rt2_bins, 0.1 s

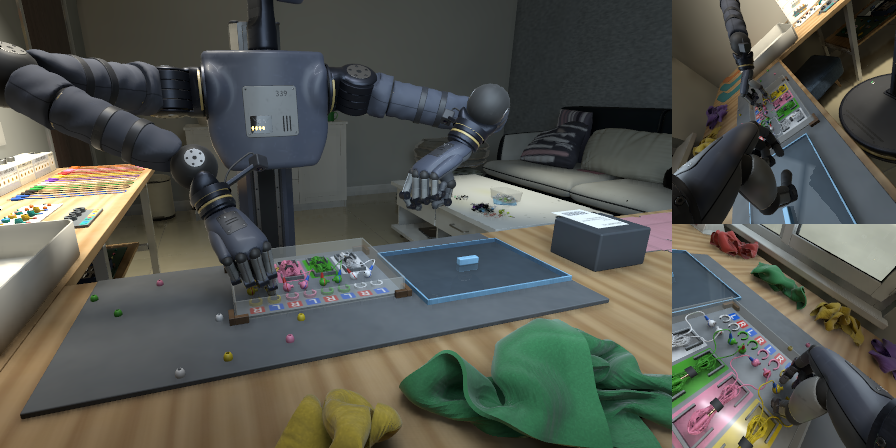R 495 -83 28, -8 23 -97, 95 31 -1, 11, tips 15 28 125, 15 65 126, 7 44 74, -10 40 66, -22 39 59. L 441 239 105, 0 0 -100, -2 100 0, 11, tips 17 -28 107, 17 -65 108, 7 -44 74, -10 -40 66, -21 -39 59. Base. Camera 1110 -147 324, -91 28 -30, 29 96 -2

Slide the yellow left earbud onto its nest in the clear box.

0 128 128 132 128 128 128 225 128 128 128 128 128 128 128 128 128 128 128 128 128 128 128 128 128 128 128 128 128 226 128 128 128 128 128 128 128 128 128 128 128 128 128 128 128 128 128 128
